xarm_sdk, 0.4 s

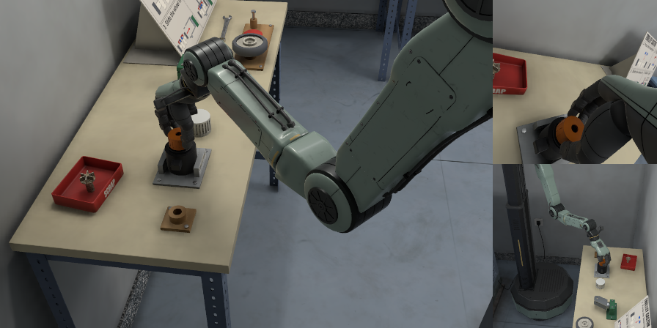R 522 -433 933, 0 0 -100, 64 -77 0, 39, tips 19 27 148, 31 85 150, 8 84 150, -13 51 68. Camera 253 468 1657, 10 -74 -66, -99 -11 -3
arm.set_servo_cartesian([522.0, -433.3, 932.9, -180.0, -0.3, 39.7])
arm.set_gripper_position(287)
arm.move_thumb(18.9, 26.5, 148.3)
arm.move_index(31.1, 84.8, 149.7)
arm.move_middle(8.1, 84.2, 149.5)
arm.move_ring(-13.4, 51.4, 67.5)

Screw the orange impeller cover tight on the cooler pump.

arm.set_servo_cartesian([523.1, -433.2, 932.9, -180.1, 0.3, 10.5])
arm.set_gripper_position(170)
arm.move_thumb(22.9, 56.0, 140.3)
arm.move_index(29.1, 69.8, 146.7)
arm.move_middle(7.2, 70.2, 145.5)
arm.move_ring(-13.4, 51.3, 67.5)
